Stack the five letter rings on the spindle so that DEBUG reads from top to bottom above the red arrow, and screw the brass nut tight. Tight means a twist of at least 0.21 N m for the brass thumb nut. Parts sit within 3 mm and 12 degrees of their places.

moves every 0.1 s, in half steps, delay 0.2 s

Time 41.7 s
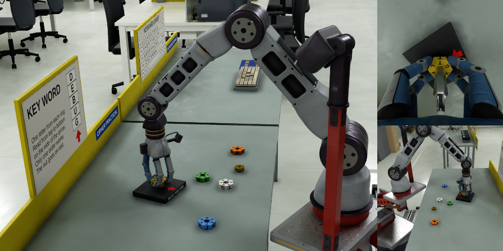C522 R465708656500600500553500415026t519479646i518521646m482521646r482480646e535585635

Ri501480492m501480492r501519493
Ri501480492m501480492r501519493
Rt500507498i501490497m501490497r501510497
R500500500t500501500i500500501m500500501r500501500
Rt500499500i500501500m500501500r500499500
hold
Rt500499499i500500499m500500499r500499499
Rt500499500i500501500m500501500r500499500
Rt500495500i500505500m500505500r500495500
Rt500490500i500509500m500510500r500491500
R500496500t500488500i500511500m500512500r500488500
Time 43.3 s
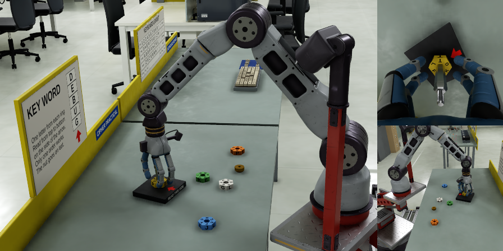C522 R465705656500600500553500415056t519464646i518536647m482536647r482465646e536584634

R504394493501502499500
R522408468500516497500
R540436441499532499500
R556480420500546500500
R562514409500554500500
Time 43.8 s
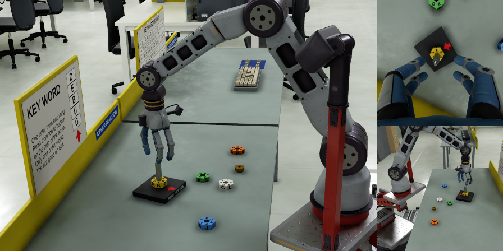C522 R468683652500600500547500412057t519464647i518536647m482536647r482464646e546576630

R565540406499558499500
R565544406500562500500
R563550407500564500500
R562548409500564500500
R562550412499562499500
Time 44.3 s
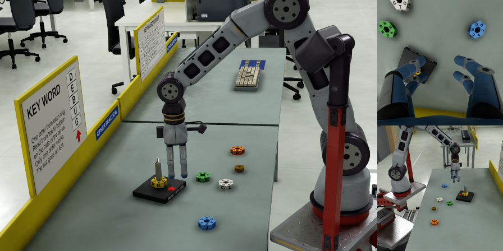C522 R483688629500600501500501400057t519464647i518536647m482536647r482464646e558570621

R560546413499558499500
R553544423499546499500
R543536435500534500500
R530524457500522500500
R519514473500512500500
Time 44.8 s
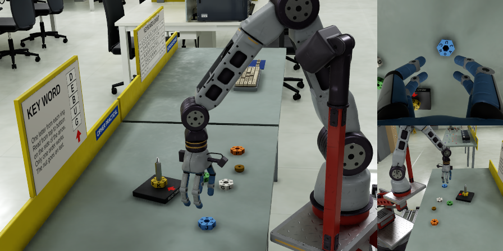C522 R498700608500600500454500411057t519464647i518536647m482536647r482464646e562568613

R509506489
hold
R500500500
hold
hold
hold
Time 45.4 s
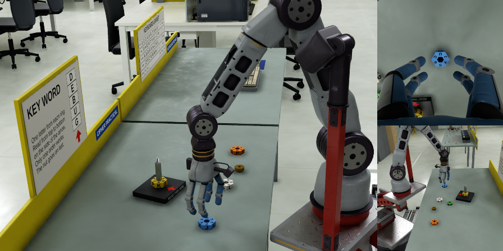C522 R501703603500600501447501415057t519464647i518536647m482536647r482464646e562568610

hold
R500510500t500502500i500498500m500498500r500502500
R500524500499502501500t500505500i500495500m500495500r500505500
R500544500
R501556499500502500500t500505500i500495500m500495500r500505500
R501552499t500505500i500495500m500495500r500505500
R501536499t500505500i500495500m500495500
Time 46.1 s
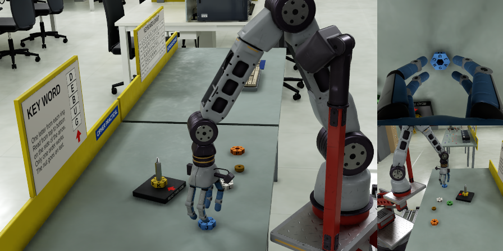C522 R501708603500600500447500415048t519468647i518532647m482533647r482468646e558569610

R500518500t500505500i500495500m500495500r500504500
Rt500505500i500495500m500495500r500504500
Rt500505500i500495500m500495500r500504500
Rt500505500i500495500m500495500r500504500
Rt500505500i500495500m500495500r500504500
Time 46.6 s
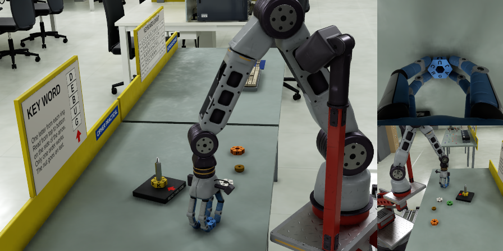C522 R501715603500600500446500416034t519476647i518525647m482526647r482474646e551573609

Rt499500500i500499500m500494500r500504500
Rt500499500m500499500r500504501
Rt500505498i500494498m500494498r500504499
Rt500511497i500487496m500488496r500511497
Rt500513496i500484495m500484494r500514495
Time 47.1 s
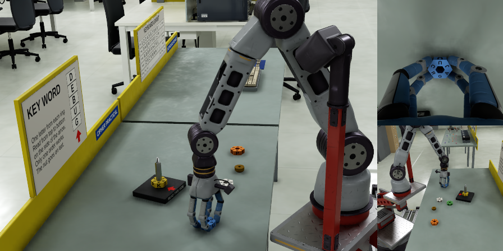C522 R501715603500600500446500416030t519477647i518523647m482522647r482477647e551573609

hold
R500494500
R499484501
R494466508
R488448517
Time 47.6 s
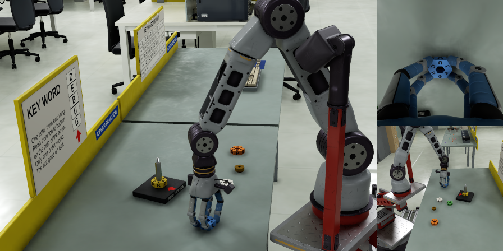C522 R501714603500600500446500416026t519480647i518521647m482521646r482479646e552573609

R474434534500498500500
R458430555
R444434574499496499500i500484495m500485495r500514495
R440440584500496500500t499512496i500482494m500483494r500516494
R438446586500496500500t499514495i500481493m500481493r500518493
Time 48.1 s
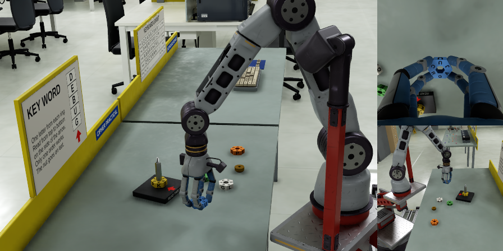C522 R495700612500600500447500415026t519480647i518521647m482521646r482479646e559569613

R438448586500496500500i500480493m500480493
R437448587500496500500r500518493
R437448587503494500500
R435452588
R434462590500496500500
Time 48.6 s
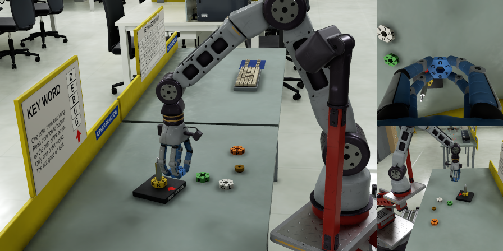C522 R480686633500600499451499413026t519480646i518521646m482521646r482479646e557570621

R438474586500496500500
R445484576
R458492557
R471498539
R484500521
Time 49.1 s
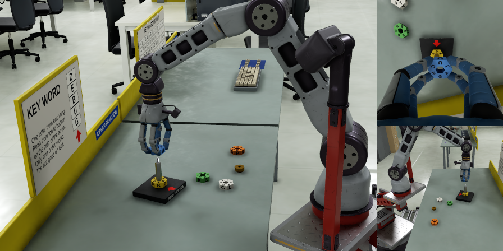C522 R465678654501600500454500411026t519480646i518521646m482521646r482479646e548576629

hold
hold
R499500499
hold
hold
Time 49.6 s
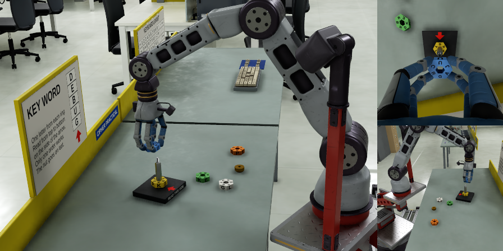C522 R462678658500600500454500411026t519480646i518521646m482521646r482479646e544578632

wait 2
R506504497
R510512496
R516526493
R518536493
R516540493
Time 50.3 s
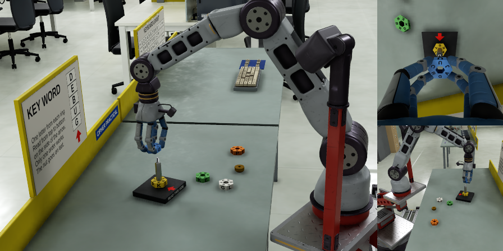C522 R463680657500600500454500411026t519480646i518521646m482521646r482479646e544578632

R507538496
R501536499
R500534500
R500542500
R500552500
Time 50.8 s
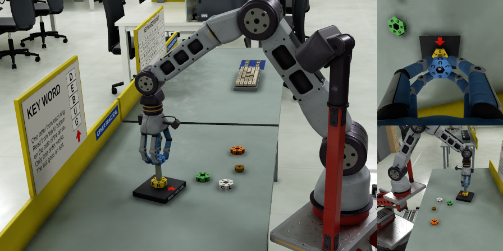C522 R465689656500600500454500411026t519480646i518521646m482521646r482479646e543579632

R500560500
R500556500
R500544500
R500528500
hold
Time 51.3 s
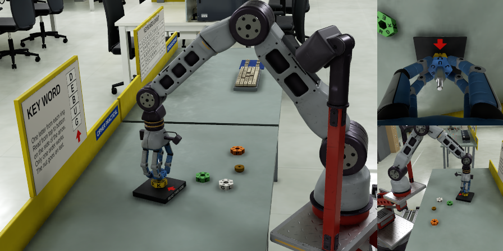C522 R466702656501600500454500411026t519480646i518521646m482521646r482479646e538583634

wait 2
Rt500511496i500485495m500485495r500514495
Rt500504499i500495499m500495499r500505499
R497500500t500499500i500501500m500501500r500499500
hold
R500500500t500499500m500501500
R500500500i500501500r500499500
Rt500498500i500503500m500503500r500498500
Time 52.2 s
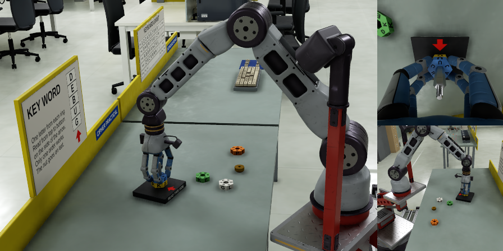C522 R465704656500600500454500411030t519477647i518523647m482523647r482477646e536584634

Rt500493500i500507500m500507500r500493500
R500496500t499488499i500510500m500510500r500490500
R500488500t499488500i500511500m500511500r500488500
R500472500r500492500
R500446500t500497500
R501422501
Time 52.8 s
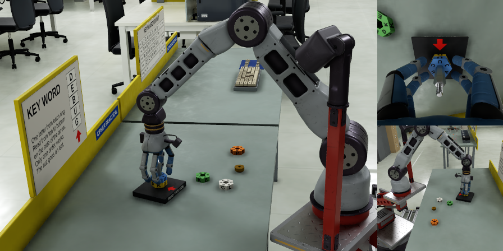C522 R465703656500600500454500411053t518465647i518534647m482533647r482466646e537584634

R506402506
R515402519m500501500
R543432544
R567470569500502500500
R581504583500504500500
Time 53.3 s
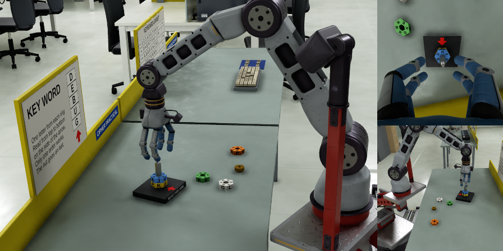C522 R468682659500600500454500411057t518463646i518536647m482536647r482464646e546577632

R582520584500504500500
R584530583500504500500
R584532583500506500500
R581532583501506499500
R581534583501506499500
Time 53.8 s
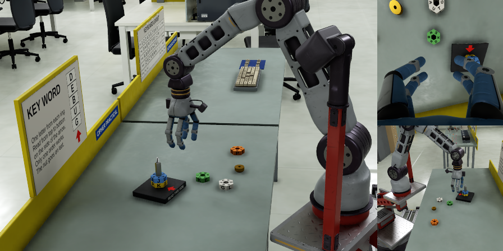C522 R486684677499600500451499413057t518463646i518536647m482536647r482464646e557573638

R582534582501504499500
R584534583500504500500
R581534583500506500500
R581532583
R581534583501504499500
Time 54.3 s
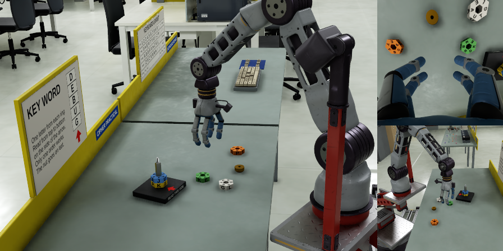C522 R508693700499600499447499415057t518463646i518536647m482536647r482464646e562573647

R580532579501504499500
R568528570501504499500
R556522557
R538516539
R522510523
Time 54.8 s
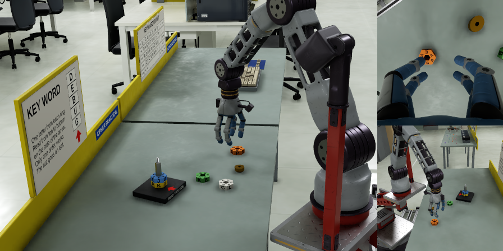C522 R527701719500600500444499417057t518463646i518536647m482536647r482464646e567576660

R510504510
hold
R500500500500502500500
hold
hold
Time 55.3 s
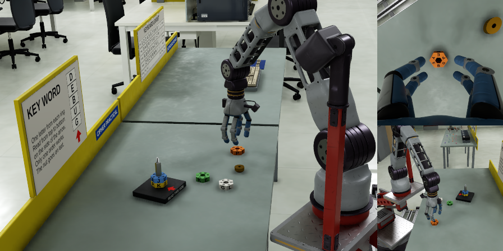C522 R532703724500600500444500417057t518463646i518536647m482536647r482464646e569578663

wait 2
R501510501t500502500i500497500m500497500r500502500
R501522501t500505500i500495500m500495500r500505500
R501544504i500495500m500495500
R501556507t500505500i500495500m500495500r500505500
R501552504t500505500i500495500m500495500r500505500
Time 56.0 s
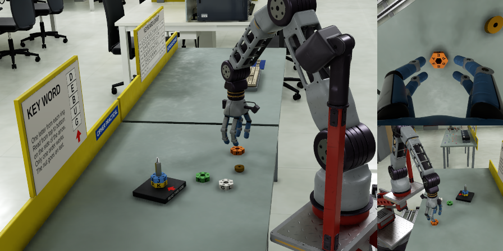C522 R532704724500600500443500418055t518464646i518535647m482535647r482464646e568579664

R501534501t500505500i500494500m500495500r500505500
R500516500t500505500i500494500m500495500r500505500
R500508500t500505500i500494500m500495500r500505500
Rt500505500i500494500m500495500r500505500
Rt500505500i500494500m500495500r500505500
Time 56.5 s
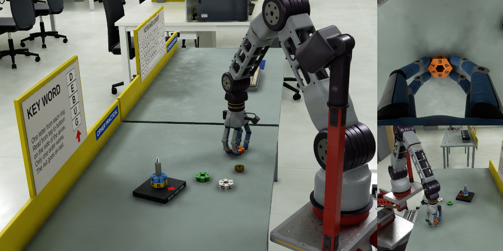C522 R532714725500600500443500418040t518472647i518527647m482528647r482472646e565583670

Rt500505500i500494500m500495500r500505500
Rt500501500i500498500m500499500r500501500
Rt500505498i500491497m500492497r500508498
Rt500511496i500483493m500484494r500515495
Rt500515494i500478491m500479492r500520492
Rt500514495i500480492m500481493
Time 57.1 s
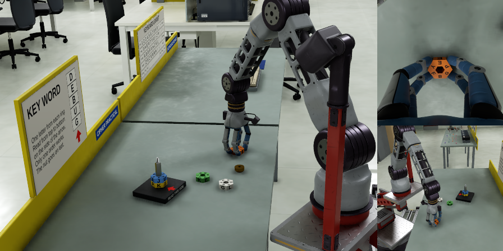C522 R532715725500600500443500418029t518477647i518522647m482522647r482477647e565583670

Rt500512496i500484494m500485495r500516494
R500494500t500509497i500486495m500488496r500513496
R500486500
R494470494500506500500
R487454487500516500500
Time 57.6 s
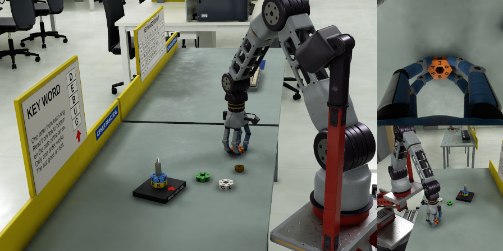C522 R532715725500600500443500418026t519479646i518520646m482521646r482478646e565583670

R472442471500534500500
R455440451500556500500
R441448434500572500500t500510497i500485495m500487496r500514495
R436458429499582499500t500511496i500483494m500485495r500516494
R436466429499588499500t500513496i500481493m500483494r500518494
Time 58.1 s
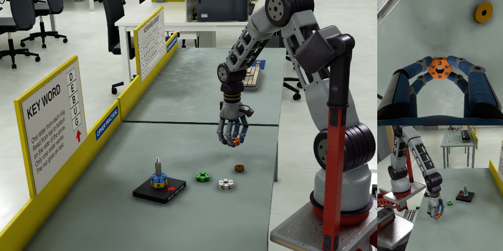C522 R527704719500600500426500432026t519479646i518520646m482521646r482478646e567578661

R436470431500590500500t500513495i500480492m500482493r500519493
R441470434500590500500
R443472438500588500500
R444472440500588500500
R444474440500590500500
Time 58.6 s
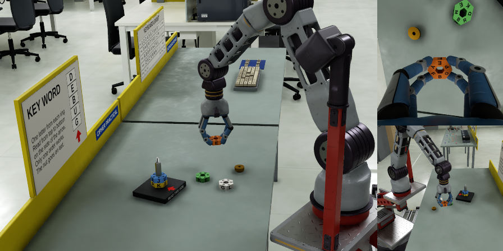C522 R511694702500600500400500500025t519479646i518520646m482520646r482478646e564573649

R444472440500590500500
R444472440500590500500
R446472439500588500500
R444474437500588500500
R440472436500590500500
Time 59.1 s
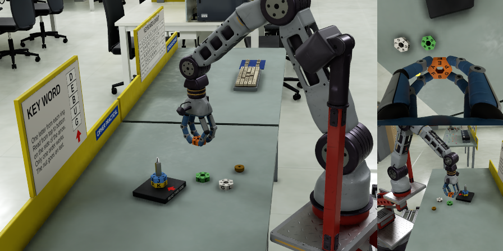C522 R498688688501600500423500564025t519479646i518520646m482520646r482478646e561572641

R439472434500590500500
R436474431501588501500
R433478426501586501500
R434484427500578500500
R441492437499562501500
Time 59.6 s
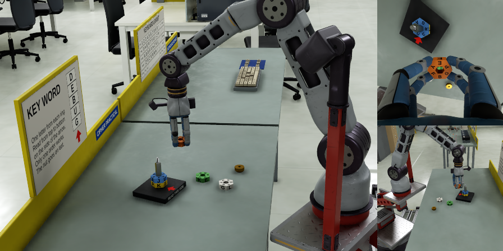C522 R484681672501600500489500599025t519479646i518520646m482520646r482478646e556572635

R455496451499544501500
R471498467500528500500
R485500481500514500500t499511496i501483494m501485495r501516494
R493500493t499509498i501486496m501488497r501513496
Ri501486496m501488497r501513496
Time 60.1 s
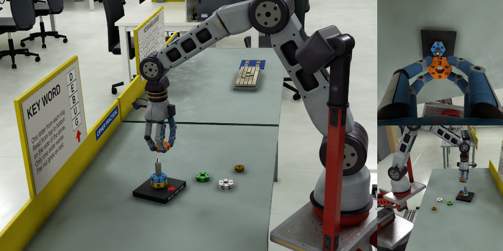C522 R470678656500600500542500591025t519479646i518520646m482520646r482478646e550575630

Rt500509497i501486495m501488496r501513495
Ri501486495m501487496r501513496
hold
hold
hold
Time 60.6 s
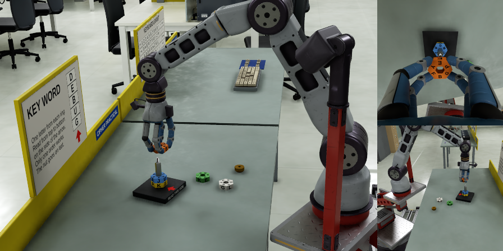C522 R468678655500600500545500589026t519479646i518521647m482521646r482478646e549575630

R497508503500502500500
R491516506
R486532508500504500500
R486542508500504500500
R491544506500504500500
R497538503
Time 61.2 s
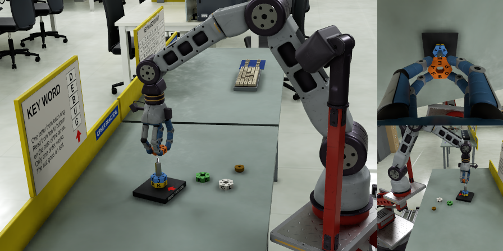C522 R467680655500600500546500589026t519479646i518521647m482521646r482478646e547576631

R500536500
R500540500
R501548499i501486495m501487496r501513496
R500552500i501486495m501487496r501513496
R500544500i501486495m501487496r501513496
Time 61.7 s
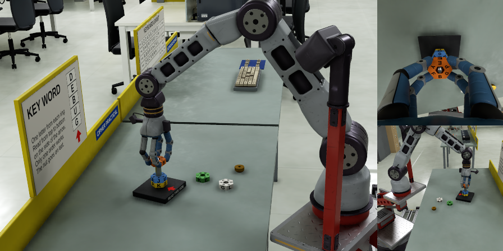C522 R466692656500600500548500588026t519479646i518521647m482521646r482478646e542580632

R500530500t499509497i501486495m501487496r501513496
R500514500i501486495m501487496r501513496
Ri501486495m501487496r501513496
Rt500510497i501485495m501486496r501514496
Rt500511496i501483494m501484495r501516494
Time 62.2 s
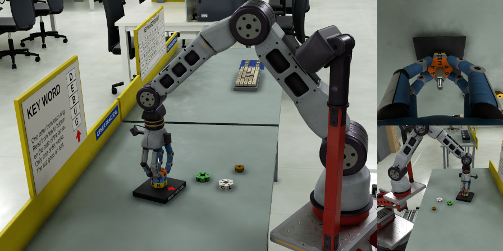C522 R465701656500600500548500588026t518479646i518520646m482521646r482478646e538582634

Rt500513495i501481493m501482494r501518493
Rt500506498i501490497m501491497r501509497
R500500500t500499500i500500501m500501500r500500501
Ri500501500r500499500
Rt500499500m500501500r500499500
Rt500499500i500501499m500501500
Rm500501500r500499500
Rt500495500i500505500m500505500r500495500
Rt500491500i500511500m500509500r500490500
R500498500t500489500i500513500m500511500r500488500
R500490500t500491500m500509500
R500480500
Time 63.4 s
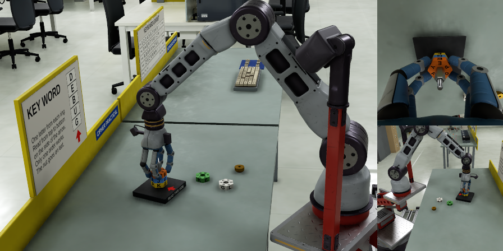C522 R465701656500600500548500588039t519472646i518527647m482527647r482472646e538582634

R500458500m500503500
R500438500
R510416502500498500500
R524410502500494500500
R558436505500486500500
